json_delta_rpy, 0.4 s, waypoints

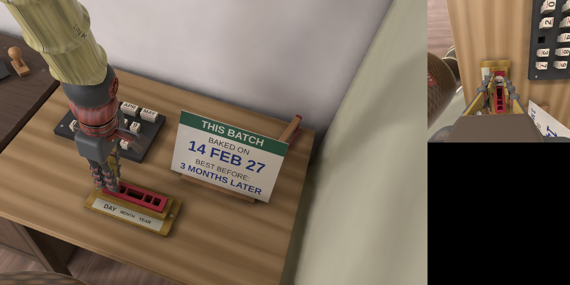R 419 -86 71, 0 0 -100, 93 -37 0, 19. Camera -30 -222 785, 60 -10 -79, -5 -100 8

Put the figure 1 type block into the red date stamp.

{"arm": {"position": {"x": 1.2, "y": -0.6, "z": -2.8}, "grip": 0.00}}
